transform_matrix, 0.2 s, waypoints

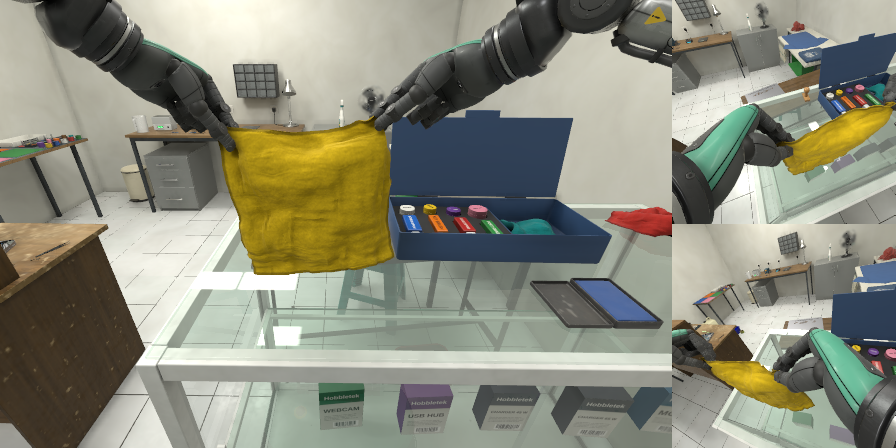R 548 -63 304, 0 77 -63, 100 0 0, 0, tips 14 37 125, 23 49 125, 7 49 126, -10 43 56, -22 42 51. L 547 143 278, -3 -51 -86, -100 3 2, 0, tips 14 -39 125, 24 -48 125, 5 -51 126, -10 -43 56, -22 -42 51. Base. Head 0 23. Camera 129 0 366, 89 0 -46, 0 -100 0
right matrix: -0.002 1.000 0.005 0.548 0.634 -0.002 0.773 -0.063 0.773 0.005 -0.634 0.304; gripper: 0.000; thumb: 0.014 0.037 0.125; index: 0.023 0.049 0.125; middle: 0.007 0.049 0.126; ring: -0.010 0.043 0.056; little: -0.022 0.042 0.051
left matrix: -0.021 -0.999 -0.030 0.547 -0.857 0.034 -0.514 0.143 0.515 0.015 -0.857 0.278; gripper: 0.000; thumb: 0.014 -0.039 0.125; index: 0.024 -0.048 0.125; middle: 0.005 -0.051 0.126; ring: -0.010 -0.043 0.056; little: -0.022 -0.042 0.051
base: 0.000 0.000 0.000
head: -0.002 0.402

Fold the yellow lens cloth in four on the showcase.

right matrix: 0.003 1.000 0.011 0.551 0.621 -0.011 0.784 -0.058 0.784 0.004 -0.621 0.295; thumb: 0.017 0.056 0.118; index: 0.021 0.041 0.122; middle: 0.005 0.041 0.122; ring: -0.011 0.043 0.055; little: -0.021 0.041 0.052
left matrix: -0.010 -1.000 -0.014 0.548 -0.887 0.015 -0.461 0.151 0.461 0.008 -0.887 0.285; thumb: 0.017 -0.056 0.120; index: 0.022 -0.041 0.122; middle: 0.005 -0.042 0.122; little: -0.021 -0.042 0.051
